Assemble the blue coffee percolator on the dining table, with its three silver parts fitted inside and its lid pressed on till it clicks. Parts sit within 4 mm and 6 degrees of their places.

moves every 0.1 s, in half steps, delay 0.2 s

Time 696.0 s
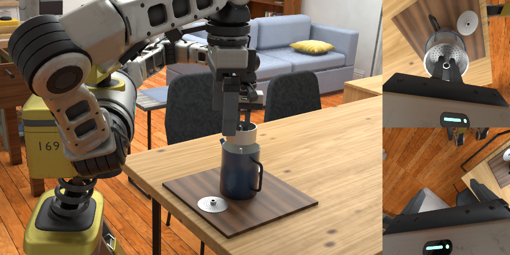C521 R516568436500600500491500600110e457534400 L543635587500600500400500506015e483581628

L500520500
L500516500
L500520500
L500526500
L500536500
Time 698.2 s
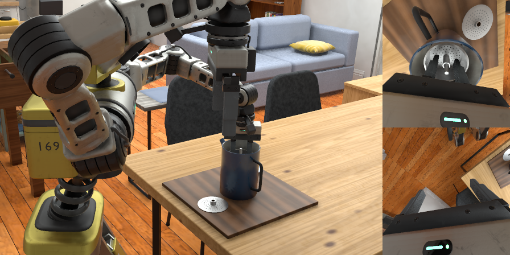C521 R516568436500600500491500600110e457534400 L543659587500600500400500507036e485588627

L492410491507490501500
L473430462510486502500
L452460433512484502500
L442484418512484502500
L441502416512482502500
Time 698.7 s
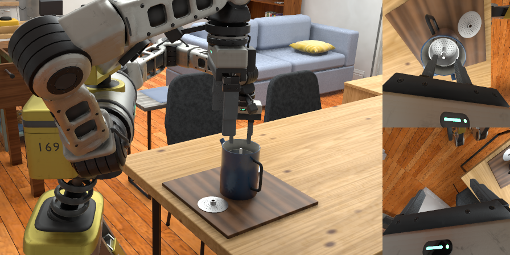C521 R516568436500600500491500600110e457534401 L540640583499600504400500499042e485581627

L446530423512482503500
L453558435512482503500
L469582459512482502500
L483598481511482500500e541534468
L493602494509486501500
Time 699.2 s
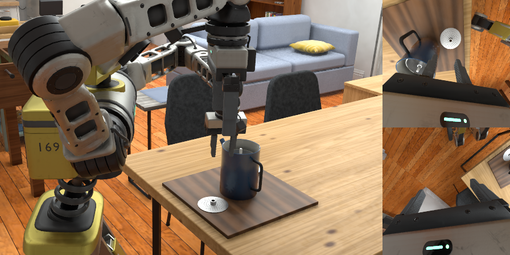C521 R516568436500600500491500600110e457534401 L525644563496599516401499483042e498579618

L498596501507490501500
L499574503
L500548500
L499526498
L502512499
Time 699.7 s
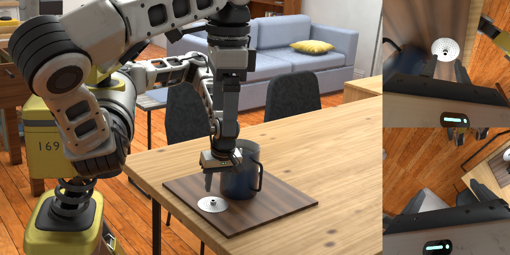C521 R516568436500600500491500600110e457534400 L523670560493597523404500472042e506590611

L500504500
hold
hold
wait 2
L495510515
L493522529
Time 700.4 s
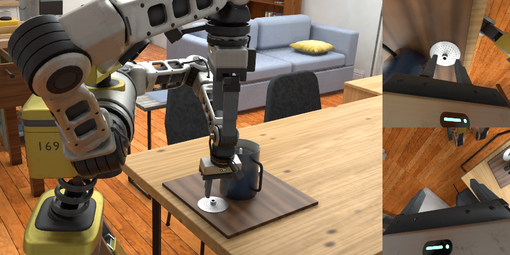C521 R516568436500600500491500600110e457534400 L523673560493597523404500472042e506593611

L493532529
L495536519
L496534510
L499524503
L500512500
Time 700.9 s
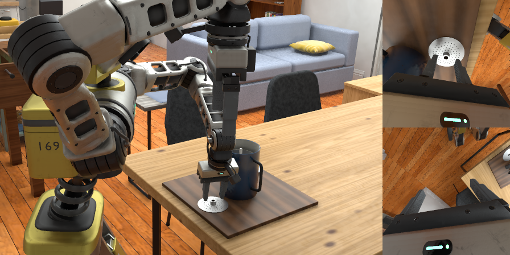C521 R516568436500600500491500600110e457534400 L522680566493597523404500472042e503595614

L500504500
hold
L500500500
L500500500499498498460
L500500500500498500460
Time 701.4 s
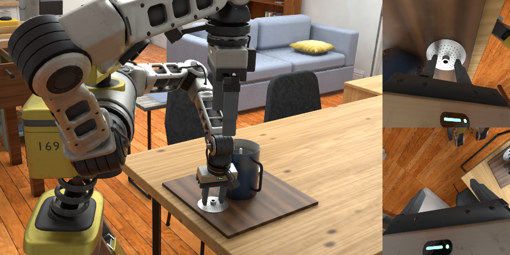C521 R516568436500600500491500600110e457534400 L521683566493597523404500472042e503597613

L500500500500500500466
hold
hold
hold
L499478498
L499452498e498470505
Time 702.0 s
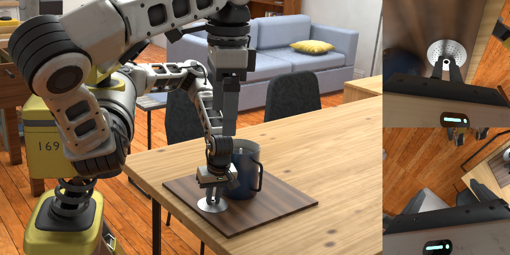C521 R516568436500600500491500600110e457534400 L521683566493597523404500471016e503597614

L497426499
L495408498
L496400495
L496398495
L497396497
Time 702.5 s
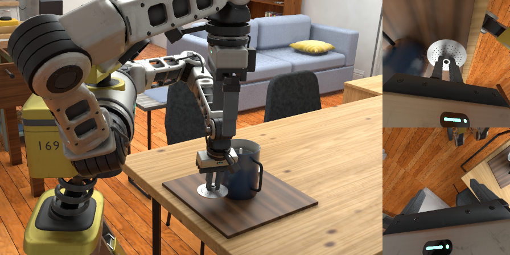C521 R516568436500600500491500600110e457534400 L521668565494597523404501471016e501589616

L498396501e483446507
L504402516
L515414535
L527444558
L533474573501500502500
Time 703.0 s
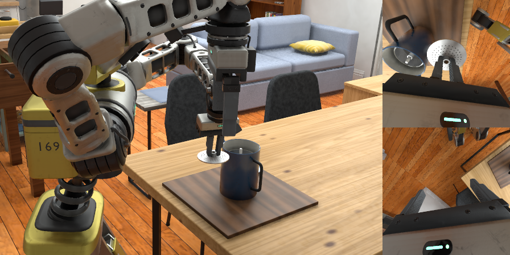C521 R516568436500600500491500600110e457534400 L520640566494597523404501472016e496576619

L530492561
L519498540
L511500521
L507502510
L502502504
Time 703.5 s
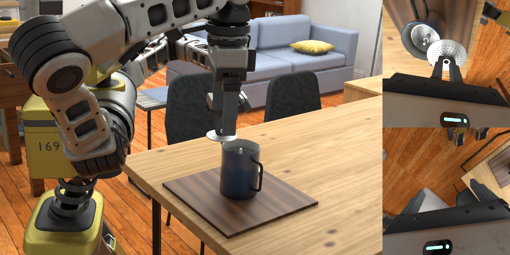C521 R516568436500600500491500600110e457534400 L527632581493597523404499471016e487576625

hold
hold
hold
hold
L520500507
L540500513
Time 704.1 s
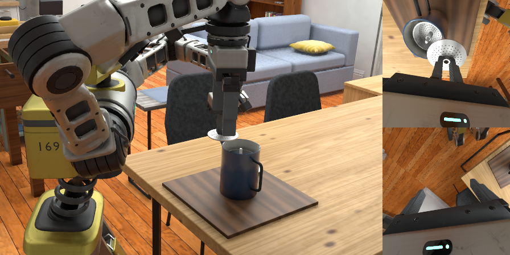C521 R516568436500600500491500600110e457534400 L528632583493597523404500471016e486576626

L555506518
L559514521e522500486
L546524517e519500488
L531534511
L515540505
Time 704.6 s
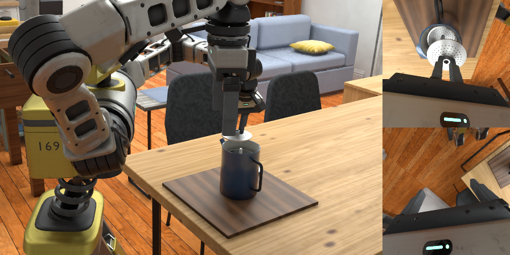C521 R516568436500600500491500600110e457534400 L540634587492597523404499471016e490576623

L503540501
L500530500
L500520500
L500516500
L500516500
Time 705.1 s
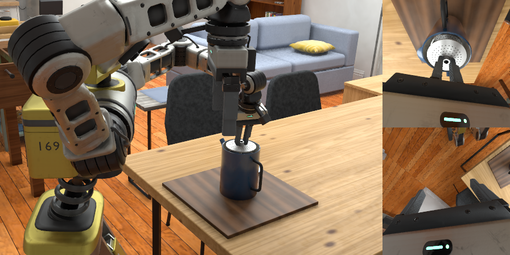C521 R516568436500600500491500600110e457534400 L543643588493597523404500471016e493579622

L500518500
L500520500
L500520500
L500518500
L500510500
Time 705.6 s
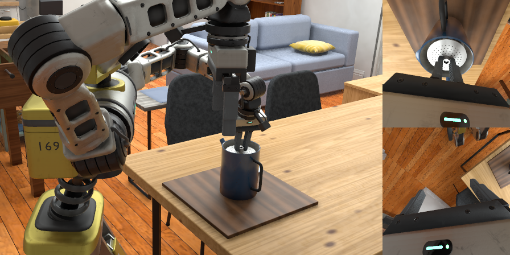C521 R516568436500600500491500600110e457534400 L543649588493597523404500471016e493581622

hold
hold
L500500500500500500526
hold
hold
hold
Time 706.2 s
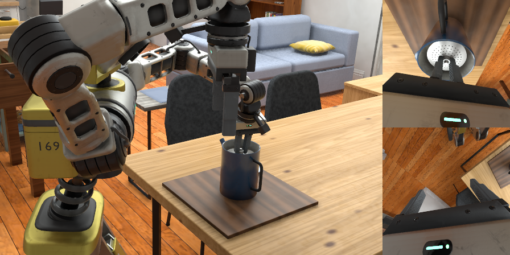C521 R516568436500600500491500600110e457534400 L543650588493597523404500471020e494582622

hold
hold
L500480500500500500512
L500460500500498500500
L503448507498488496500
L504450520496476495500
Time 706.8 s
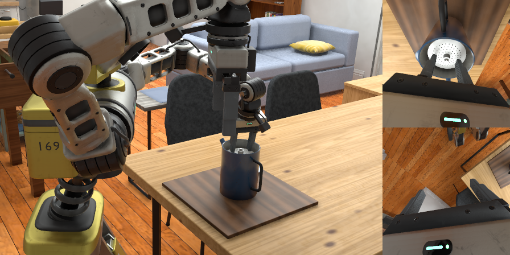C521 R516568436500600500491500600110e457534400 L543647588493597523404500471054e493582622

L509464537496470495500
L515482550494468496500
L518492558493466494500
L516498558495466493500
L516502558495466493500e484498509
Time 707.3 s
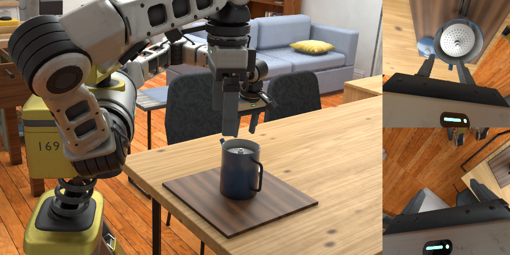C521 R516568436500600500491500600110e457534400 L545638597492598517414502449054e489579625

L518502558495468493500
L518500558495468493500
L515502557495466493500
L515512557496466495500
L515522552496468495500
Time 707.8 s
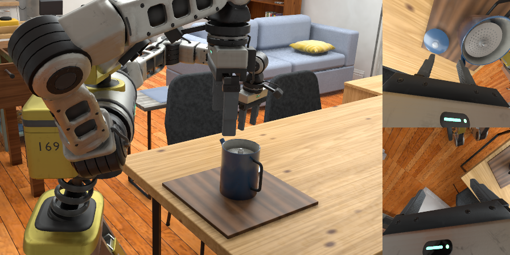C521 R516568436500600500491500600110e457534400 L550638613494599509435503424054e484580627

L515536541495468493500
L511546532495466493500
L507554523495466493500
L504560514495468493500
L502564506496478495500
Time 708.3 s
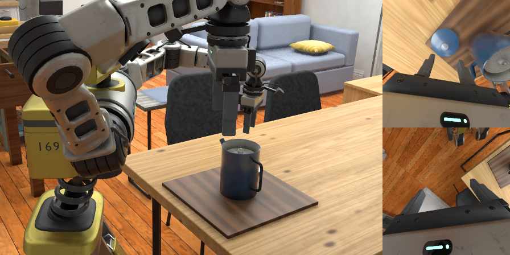C521 R516568436500600500491500600110e457534400 L553647625497600503463501407054e483584628

L501562502498488496500
L500550500
L500536500
L500522500
L500510500
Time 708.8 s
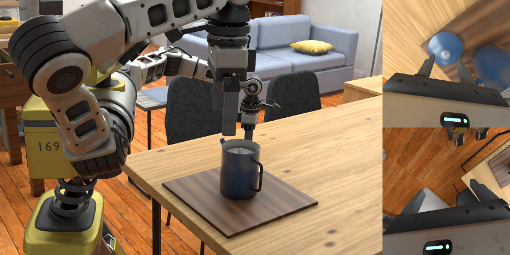C521 R516568436500600500491500600110e457534400 L553663626500600500477500403054e484589628

hold
hold
L502500499
hold
hold
hold
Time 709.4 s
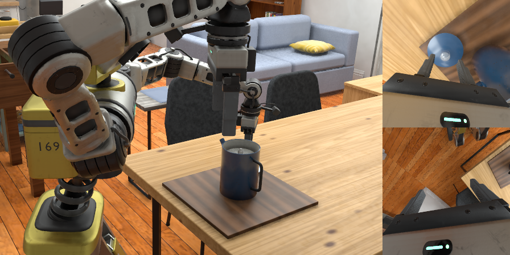C521 R516568436500600500491500600110e457534400 L554665626500600500477500403054e484590628

L493518503
L485536506
L487546505
L494548502
L500540500e510506493
L500528500
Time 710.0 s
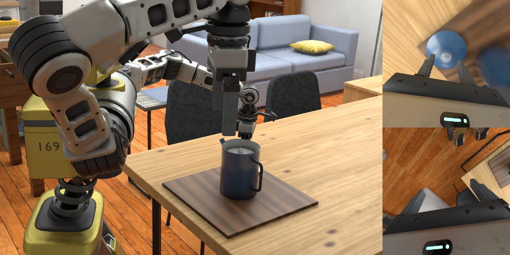C521 R516568436500600500491500600110e457534400 L552671627500600500477500403054e484593628

L500514500
hold
hold
hold
L500500500500500500460
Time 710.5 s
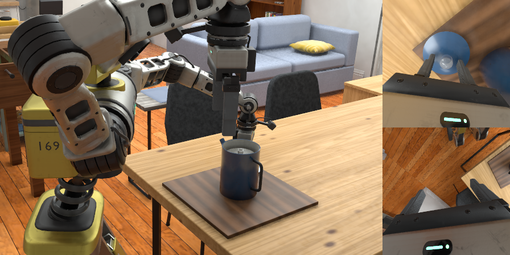C521 R516568436500600500491500600110e457534400 L551678627500600500477500403054e485594627

L500500500498500501460
L500500500498500501463
hold
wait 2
L500480500
L500458500
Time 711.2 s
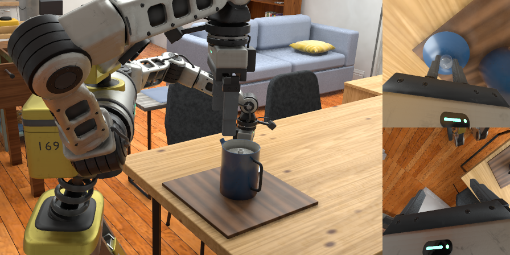C521 R516568436500600500491500600110e457534400 L551678627500600500477500403028e485594627

L500432500
L500414500
L502404499
L500402500
L500402500
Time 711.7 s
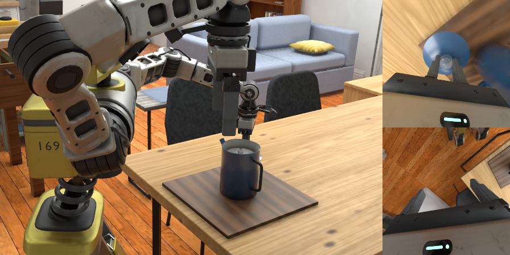C521 R516568436500600500491500600110e457534400 L551664627500600500477500403028e482590629

L498404496
L497406482
L492414466
L487432445e499476498
L483454425e501480497
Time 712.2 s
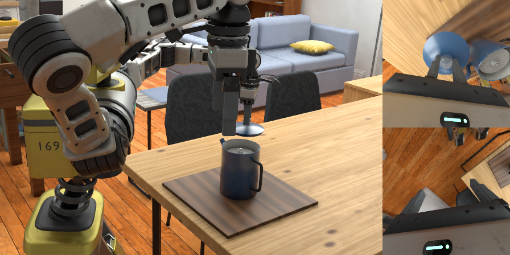C521 R516568436500600500491500600110e457534400 L551638625500600499477499403028e479582630

L481476419e503486497
L483490425500500500500
L487498445
L492500466
L497500482
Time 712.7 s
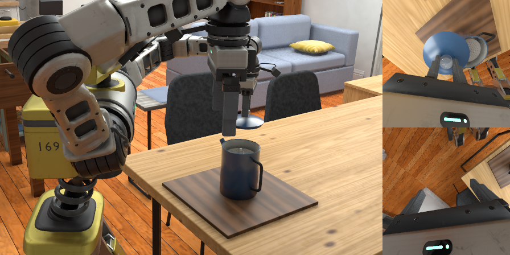C521 R516568436500600500491500600110e457534400 L547626606500600500477500403028e479578629

L498500490
hold
hold
hold
hold
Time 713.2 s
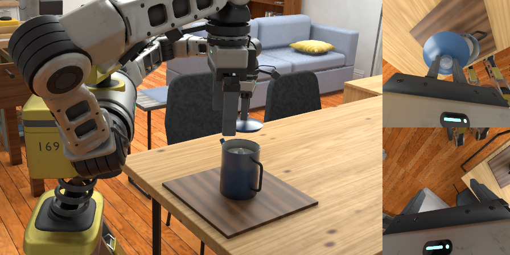C521 R516568436500600500491500600110e457534400 L546627601500600500477500403028e480578629

hold
L497500484499500498500
L493500464500500496500
L492506449499500492500
L491514447498500490500
L491524458497500493500
L494530470498500494500
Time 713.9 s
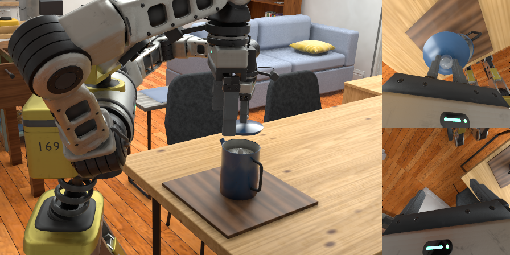C521 R516568436500600500491500600110e457534400 L545627594504600499477500403028e480578629

L496534484498500494500
L498532494
L500524500499500498500
L500512500
L496504500
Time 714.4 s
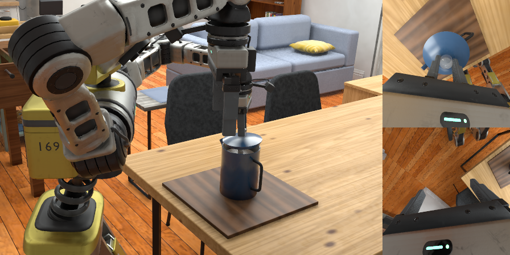C521 R516568436500600500491500600110e457534400 L543635587509600498477500403028e479581630

L492502501
L493500503
L494500502
L498502501501500502500
L500504500502500506500
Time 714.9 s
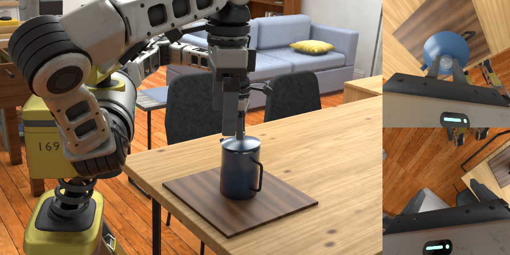C521 R516568436500600500491500600110e457534400 L542637588510600498477500403028e478582630

L500506500502500510500
L502506499502500510500
L502506499502500510500
L504506498502500510500e519490490
hold
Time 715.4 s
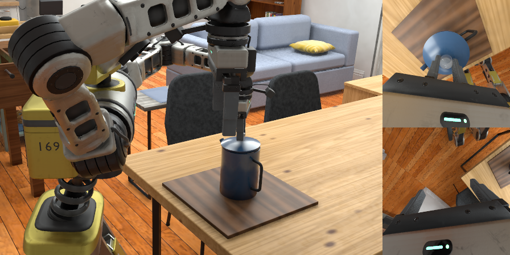C521 R516568436500600500491500600110e457534400 L542638588504600499477500403028e481581629

hold
hold
L500506500
L500514500
L500518500
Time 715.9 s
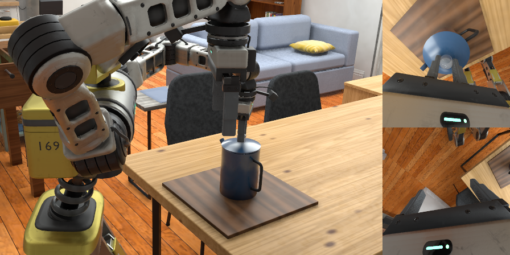C521 R516568436500600500491500600110e457534400 L543639587500600500477500403028e483580628

L500522500
L500524500
hold
L498516501
L498510501
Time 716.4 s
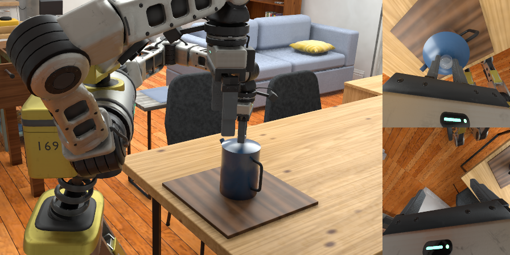C521 R516568436500600500491500600110e457534400 L543640587501600500477500403029e484580628

L498504501
L500498500
L500494500
hold
hold
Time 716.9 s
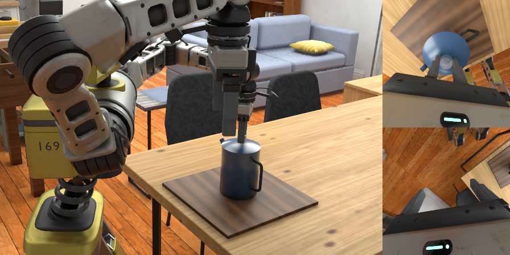C521 R516568436500600500491500600110e457534400 L543640587500600500477500403029e484581628

L500498500
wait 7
L500500500500500500525
hold
hold
hold
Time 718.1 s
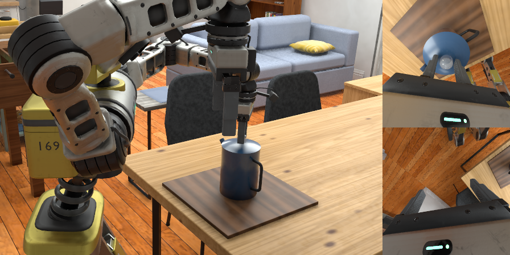C521 R516568436500600500491500600110e457534400 L543640587500600500477500403053e484580628

hold
L500486500
L500462500
L504442498
L507432497
L516426496
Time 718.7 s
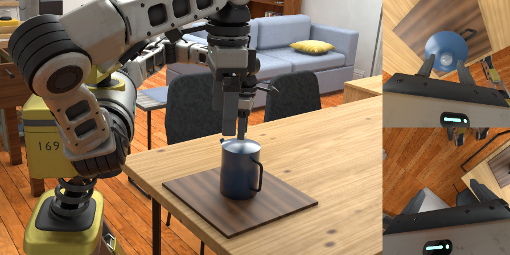C521 R516568436500600500491500600110e457534400 L543634588500600500477500403054e483579628

L522422495
L522432495
L517450495
L512468497
L506484500
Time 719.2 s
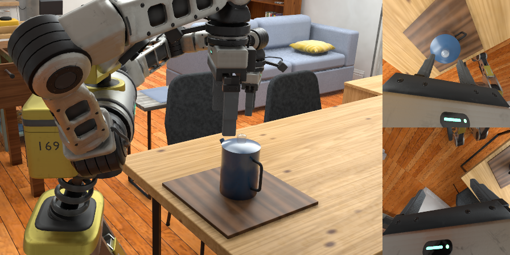C521 R516568436500600500491500600110e457534400 L548615586500600500477500403054e487573624

L502494499
hold
hold
hold
hold
